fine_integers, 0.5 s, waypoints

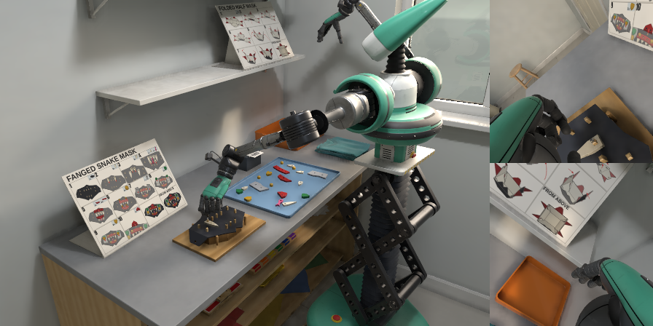R 509 -333 569, 0 0 -100, 99 10 0, 96, tips 15 -12 123, 21 106 124, 4 106 125, -13 107 122, -28 104 102. L 329 616 94, -1 4 -100, 11 -99 -4, 12, tips 17 -28 106, 17 -67 108, 6 -43 74, -10 -41 66, -21 -39 60. Base. Camera -637 1414 827, 65 -65 -40, -71 -70 -2
50918,-33313,56943,-21049,-23320,48,9600,1496,-1205,12306,2111,10566,12423,395,10634,12532,-1254,10669,12162,-2815,10436,10223,32872,61624,9407,-30951,-1725,130,1246,1694,-2760,10614,1724,-6666,10786,635,-4347,7400,-1036,-4064,6576,-2120,-3900,5974,0,0,0

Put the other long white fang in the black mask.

50866,-33370,56957,-21051,-23321,40,9600,1492,-1200,12307,2113,10562,12425,393,10631,12533,-1256,10666,12164,-2816,10434,10224,31636,52060,10930,-30290,7462,114,1329,1671,-2733,10616,1691,-6690,10778,633,-4354,7407,-1039,-4063,6572,-2152,-3906,5929,18,25,-2
